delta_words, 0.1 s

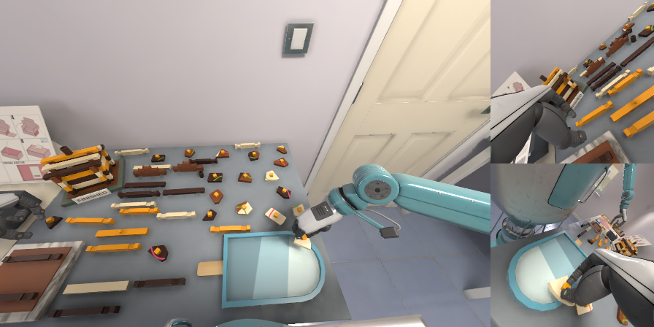R 165 467 171, 0 100 1, -98 0 -19, 2, tips 16 34 125, 16 59 126, 6 44 69. L -529 399 171, 0 100 0, 15 0 -99, 18, tips 15 -24 124, 16 -69 125, 6 -44 75. Base. Head -4 46. Camera 551, 0 72 69, 100 0 0

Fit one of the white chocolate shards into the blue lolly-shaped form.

R right 19 down 8 near 29 ccw 8 close 2t501505499i501495499m500500501 L right 0t500499500i500500500m500500500 B500500500
